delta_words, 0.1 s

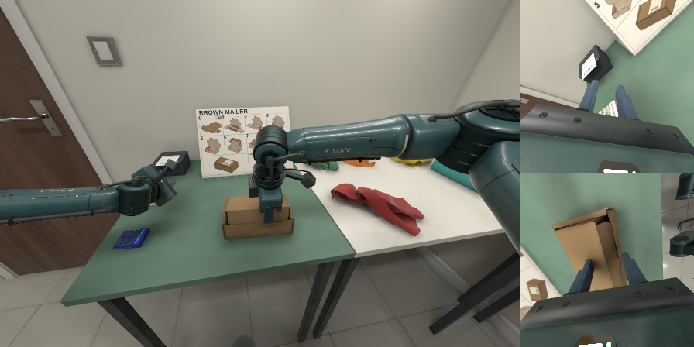R 16 326 347, -2 97 25, 9 25 -96, 51. L -311 319 489, -16 35 92, 55 81 -21, 32. Base. Camera 423, 0 52 85, 100 0 0

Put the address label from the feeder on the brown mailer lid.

R down 1 tipaway 0 close 1 L left 37 down 3 away 42 tipnear 4 cw 8 tipleft 13 B500500500
